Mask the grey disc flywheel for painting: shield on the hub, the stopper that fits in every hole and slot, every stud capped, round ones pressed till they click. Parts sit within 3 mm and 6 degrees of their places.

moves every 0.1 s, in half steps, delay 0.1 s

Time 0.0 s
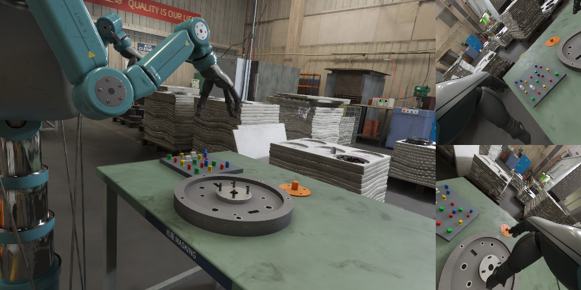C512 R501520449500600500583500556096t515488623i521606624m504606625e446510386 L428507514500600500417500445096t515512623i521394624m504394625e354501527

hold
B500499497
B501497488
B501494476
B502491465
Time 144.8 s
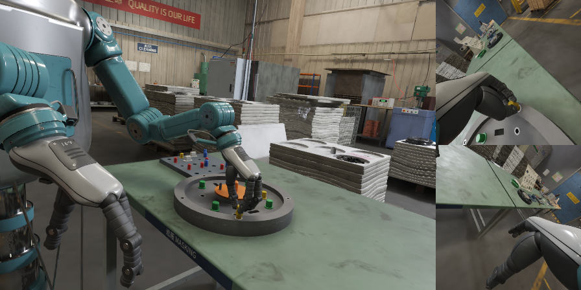C512 R468551321500600500594500467096t515488623i521606624m504606625e385543328 L520568399500600500422500563005t515464624i524444626m506443625e449536461

hold
hold
hold
L500502500t501488497i499507498m500505498
L500506500t500496499i500502499m500502499
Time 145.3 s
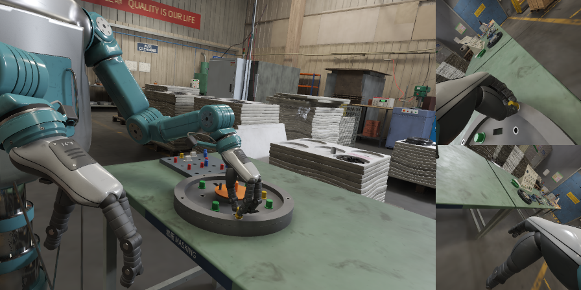C512 R468551321500600500594500467096t515488623i521606624m504606625e385543328 L520569400500600500422500563005t515464624i524444626m506443625e448536462

Lt500501500i500499500m500499500
Li499498500m500499500
Lt500501500i499498500m500498500
Lt500502500i500498500m500498500
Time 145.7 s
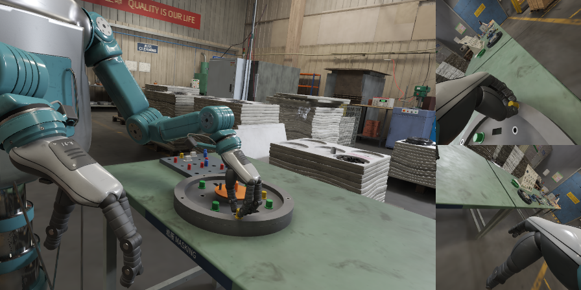C512 R468551321500600500594500467096t515488623i521606624m504606625e385543328 L520570400500600500422500563009t515466625i524442626m506441625e448536462

L500494500t500506500i500493500m500494500
L500488500t500508500i500490500m500491500
L504480497t500506500i500493500m500494500
L509476493t500503500
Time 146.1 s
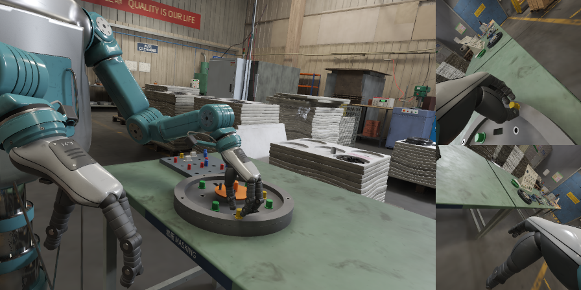C512 R468551321500600500594500467096t515488623i521606624m504606625e385543328 L519568400500600500422500563023t515472625i524434626m506434625e448536462

L518482485
L524496482e527480488
L518512487e520484499
L508522497i500501500e509492507
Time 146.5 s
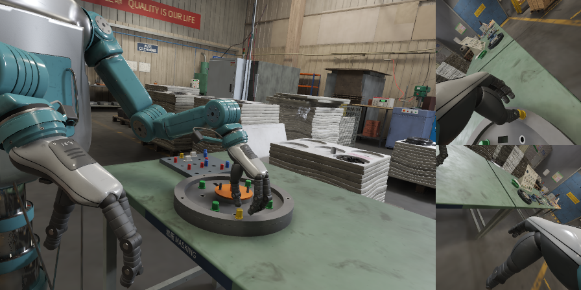C512 R468551321500600500594500467096t515488623i521606624m504606625e385543328 L523565396500600500422500563026t515473625i524433626m506433625e452533459

L500530500e499502506
L498540502t500499500
L498542502t500498500
Lt501497500
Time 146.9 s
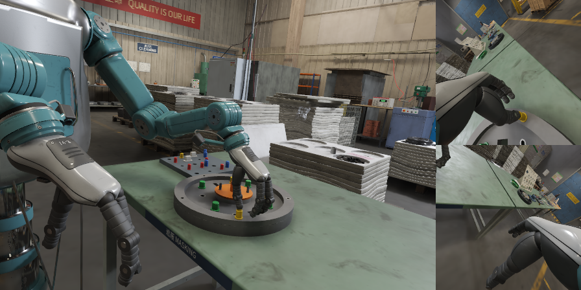C512 R468551322500600500594500467096t515488623i521606624m504606625e385543328 L524566396501600499422501563027t515476625i524434626m506433625e454532460

Lt501496500
Lt501495500
hold
L497530505t501494500
L497512505
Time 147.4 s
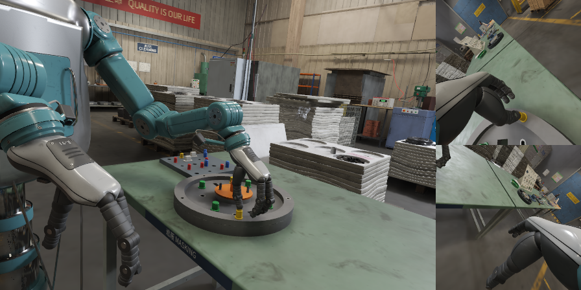C512 R468551322500600500594500467096t515488623i521606624m504606625e385543328 L524566396500600500422500563027t514476624i524434626m506433625e454531460

L498496502t502494499
L500482500
L496472511t501498500
L486470530500498498500t499502500
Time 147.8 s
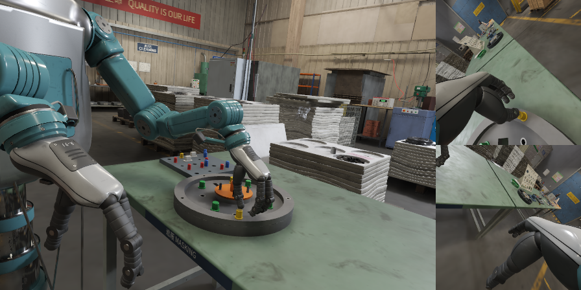C512 R468551321500600500594500467096t515488623i521606624m504606625e385543328 L524565396499600500422499563022t516470624i524434626m506433625e454532460

L478480558500494500500t499503501
L470490581500488500500t499503500
L462498599500482500500
L459500605500480500500
